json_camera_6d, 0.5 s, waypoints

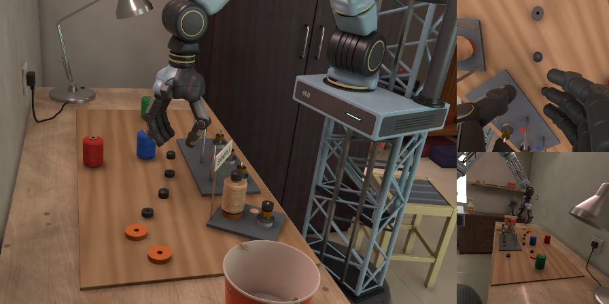R -125 -39 1170, -11 90 41, -94 -22 25, 43, tips 0 -37 176, 30 29 178, 0 29 178, -30 29 178. Camera 623, 11 -91 -41
{"arm": {"position": [-0.125, -0.039, 1.170], "rotation": [-0.315, 0.362, -0.877, -0.943, -0.223, 0.246], "gripper": 0.043, "thumb": [0.000, -0.037, 0.176], "index": [0.030, 0.029, 0.178], "middle": [0.000, 0.029, 0.178], "ring": [-0.030, 0.029, 0.178]}}

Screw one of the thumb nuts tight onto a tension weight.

{"arm": {"position": [-0.161, 0.017, 1.097], "rotation": [-0.207, 0.377, -0.903, -0.973, -0.179, 0.148], "gripper": 0.036, "thumb": [0.000, -0.031, 0.176], "index": [0.030, 0.027, 0.178], "middle": [0.000, 0.027, 0.178], "ring": [-0.030, 0.027, 0.178]}}
